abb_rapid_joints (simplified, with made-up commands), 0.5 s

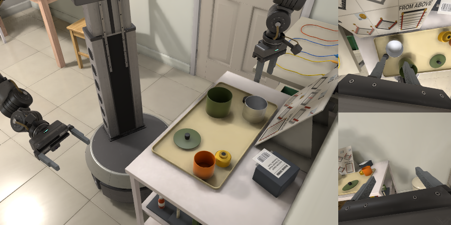R joints -12 47 -38 90 24 23 -139, 449 -350 837, 90 43 -8, 43 -90 0, 110. L joints 73 47 -85 96 -83 -13 -40, 500 350 914, 0 0 -100, 4 -100 0, 47. Torso joints 830. Base. Camera 1094 -374 1545, -63 36 -69, 49 87 0
T_ROB_R: MoveAbsJ [-12.0,47.2,-37.7,89.9,24.3,22.9,-139.2], v10, fine, tool0;
T_ROB_R: g_MoveTo 110.0;
T_ROB_L: MoveAbsJ [72.5,47.1,-85.4,95.9,-82.6,-12.5,-40.3], v10, fine, tool0;
T_ROB_L: g_MoveTo 47.3;
Set_torso [829.6];
Set_base [0.0,0.0,0.0];

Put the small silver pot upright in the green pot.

T_ROB_R: MoveAbsJ [-12.2,47.6,-37.7,90.6,24.4,22.4,-139.1], v100, fine, tool0;
T_ROB_L: MoveAbsJ [72.8,47.2,-85.3,96.1,-82.9,-12.3,-40.1], v100, fine, tool0;
Set_torso [779.5];
